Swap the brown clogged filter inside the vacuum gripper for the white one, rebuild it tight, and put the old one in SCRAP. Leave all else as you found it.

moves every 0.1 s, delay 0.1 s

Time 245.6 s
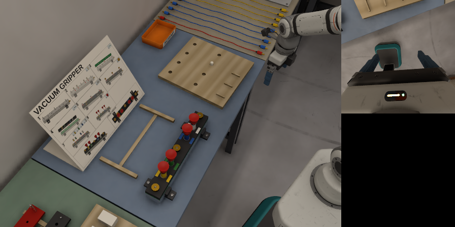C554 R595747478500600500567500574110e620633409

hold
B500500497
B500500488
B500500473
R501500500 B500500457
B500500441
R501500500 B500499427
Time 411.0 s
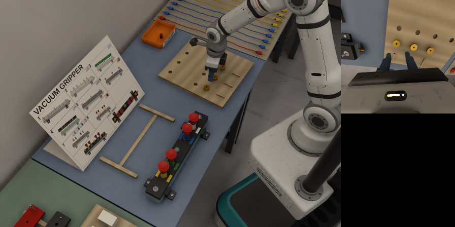C554 R540768499500600499537501593040e585641458

R510520525501516500500
R505516513501510500500
R502509504
R500503501500501500500
hold
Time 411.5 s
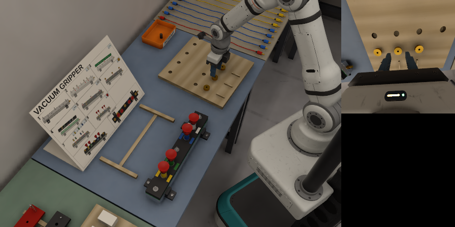C554 R544775508500600500555500584040e583645465

R500500499
hold
hold
R500505500
R501510499
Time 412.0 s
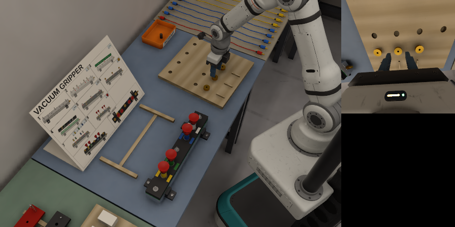C554 R543776508500600500555500584040e583645465

R501516499
R500519500
R500518500
R500513500
R501507500
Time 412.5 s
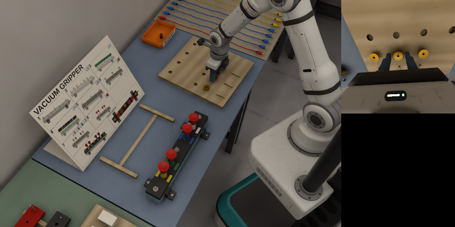C554 R544785508500600500555500584040e579649469

R500502500
hold
R500500500500500500460
R500500500
hold
hold
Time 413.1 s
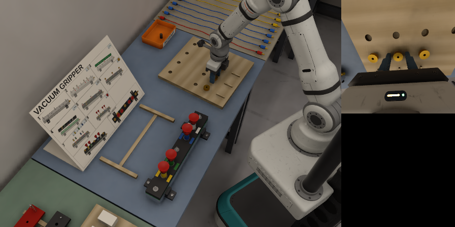C554 R544785508500600500555500584033e579650470

hold
hold
hold
hold
R500493500500499500500
R500484499500495500500
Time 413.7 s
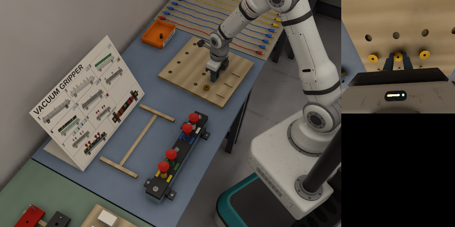C554 R544785508500600500555500584024e579649469

R498470495500481500500
R495461488500466500500
R489462475500457500500
R484469462500454499500
R480477454500454499500
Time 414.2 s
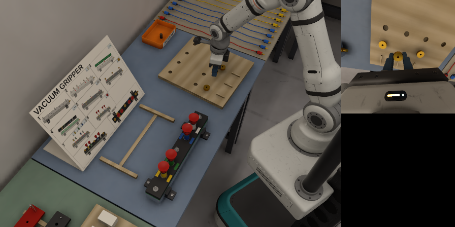C554 R540769500500600500507500600024e585640456

R479481452500456500500
R478483451499457500500
R478484450499457500500
R478484450499457500500
R478484450500457500500
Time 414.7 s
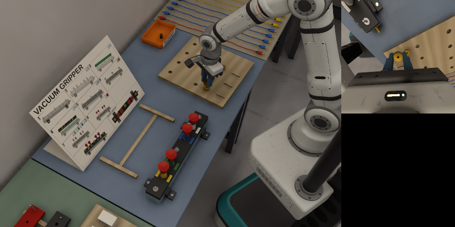C554 R529759475500600500433500574024e586635441

R478484450500457500500
R478485450499457500500
R478487450499457500500
R477490449499457500500
R476493448499457500500
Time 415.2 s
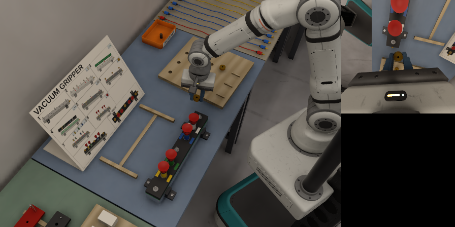C554 R518752448500600501400500504024e586633430

R476496448499457500500
R477497448499457500500
R477500449499456500500
R479511454499452500500
R483524462499449500500
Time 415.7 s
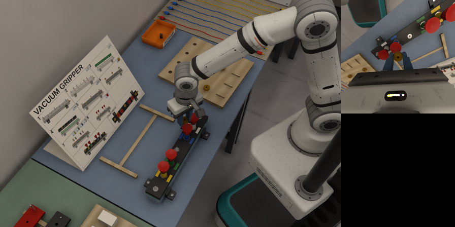C554 R506750421501600501428501431024e578636421

R489536477499453500500
R495541491500461501500
R499535499500476501500
R500522500500488500500
R500510500
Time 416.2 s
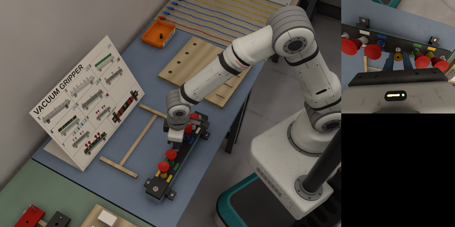C554 R502767413500600500486500401024e567643418

hold
hold
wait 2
R500500500
R500502500
R500504500
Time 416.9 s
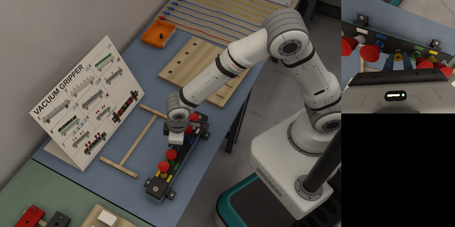C554 R502769413500600500488501401024e566644418

R500505500
R501505500
R501505500
R500505500
R500505500
